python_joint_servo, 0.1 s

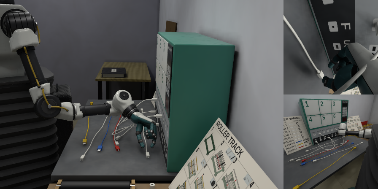R joints 5 19 82 -32 -68 21, 412 -505 860, -29 -59 -75, 90 -43 0, 12, tips 15 28 124, 15 66 125, 6 44 74, -10 40 66, -21 40 59. Torso joints 432. Base. Camera -155 -1389 1386, 50 82 -28, 86 -51 2
arm.servo_j([0.089, 0.330, 1.423, -0.563, -1.180, 0.364])
arm.gripper.move(0.012)
arm.move_thumb(0.015, 0.028, 0.124)
arm.move_index(0.015, 0.066, 0.125)
arm.move_middle(0.006, 0.044, 0.074)
arm.move_ring(-0.010, 0.040, 0.066)
arm.move_little(-0.021, 0.040, 0.059)
torso.move(0.432)
base.move(0.000, 0.000, 0.000)

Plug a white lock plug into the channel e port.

arm.servo_j([0.083, 0.337, 1.415, -0.559, -1.169, 0.372])
arm.gripper.move(0.011)
arm.move_thumb(0.015, 0.029, 0.124)
arm.move_index(0.015, 0.064, 0.125)
arm.move_ring(-0.010, 0.041, 0.065)
